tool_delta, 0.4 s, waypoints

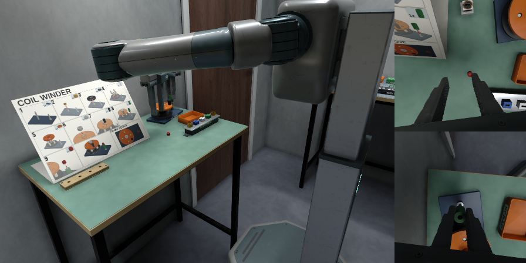R -153 423 1351, 0 100 0, 73 0 -68, 20. L -181 388 1052, 0 100 0, 46 0 89, 46. Base. Camera 514, -1 43 90, 100 3 0

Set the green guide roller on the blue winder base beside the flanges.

R500500532500500500480 L500500500 B500500500
